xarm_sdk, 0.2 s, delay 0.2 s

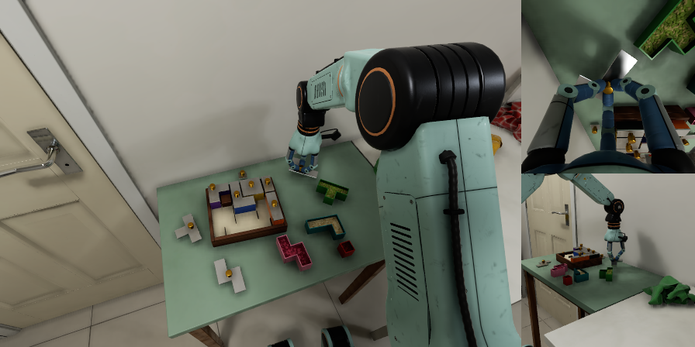R 535 -49 59, 0 0 -100, -85 53 0, 8, tips 0 -12 146, 11 7 146, -10 6 146. Base. Camera 53 193 638, 63 -15 -76, -22 -97 0
arm.set_servo_cartesian([535.0, -49.1, 58.7, -179.8, 0.2, -122.2])
arm.set_gripper_position(51)
arm.move_thumb(0.0, -12.3, 145.6)
arm.move_index(10.7, 6.5, 146.2)
arm.move_middle(-10.4, 5.8, 146.0)
base.move(0.0, 0.0, 0.0)

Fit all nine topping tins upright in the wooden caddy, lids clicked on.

arm.set_servo_cartesian([494.4, -52.2, 74.8, -180.1, 0.0, -154.1])
arm.set_gripper_position(183)
arm.move_thumb(0.0, 16.2, 125.7)
arm.move_index(-23.7, -13.7, 113.8)
arm.move_middle(23.7, -13.6, 114.0)
